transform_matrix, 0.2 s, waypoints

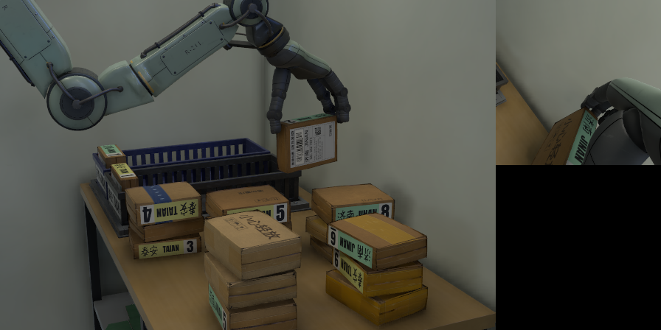R 697 -148 241, 4 -18 -98, 99 12 1, 115, tips 20 -18 144, 27 132 145, 5 131 147, -16 126 145. Base. Camera -23 -1221 521, 46 84 -27, 88 -48 -1
matrix: -0.115 0.993 0.036 0.697 0.976 0.120 -0.181 -0.148 -0.184 0.014 -0.983 0.241; gripper: 0.115; thumb: 0.020 -0.018 0.144; index: 0.027 0.132 0.145; middle: 0.005 0.131 0.147; ring: -0.016 0.126 0.145
base: 0.000 0.000 0.000

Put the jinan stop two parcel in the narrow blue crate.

matrix: -0.276 0.959 0.057 0.673 0.944 0.282 -0.169 -0.087 -0.179 0.007 -0.984 0.240; thumb: 0.018 -0.011 0.145; index: 0.027 0.121 0.149; middle: 0.005 0.124 0.148; ring: -0.016 0.127 0.145
